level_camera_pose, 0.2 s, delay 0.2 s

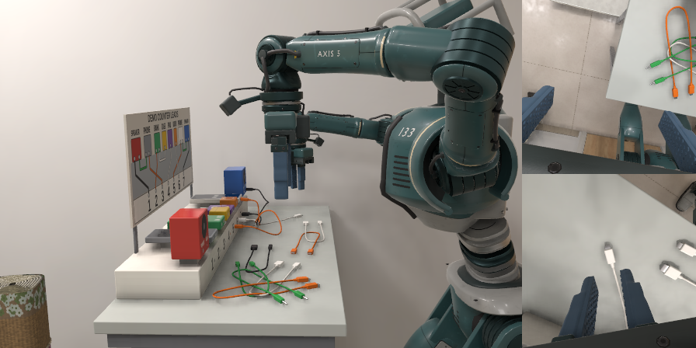R 108 288 1729, 2 100 2, 61 0 -79, 25. L 32 148 893, 0 100 0, 9 0 100, 110. Base. Camera 392, 0 14 99, 100 3 0
R527572682502600502561500421025 L508537473500600500509500600110 B500500500

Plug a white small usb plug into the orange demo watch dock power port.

R527577682507600506562500422021
